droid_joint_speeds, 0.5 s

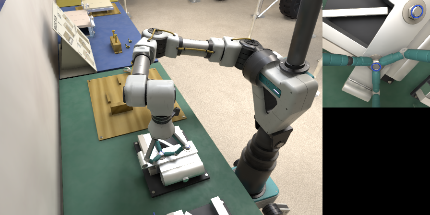R joints 109 20 -89 92 -82 93 156, 519 46 56, 0 0 -100, -12 99 0, 14, tips 0 -13 166, 11 6 166, -12 7 167. Torso joints 211. Base. Camera 658 509 730, -21 -72 -66, -96 28 0

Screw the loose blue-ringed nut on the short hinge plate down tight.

[-0.05, 0.00, 0.07, 0.00, -0.04, 0.05, -1.41, 0.89, 0.000, -0.017, 0.007, 0.020, 0.010, 0.009, -0.020, 0.011, 0.008, 0.000, 0.000, 0.000, 0.000]
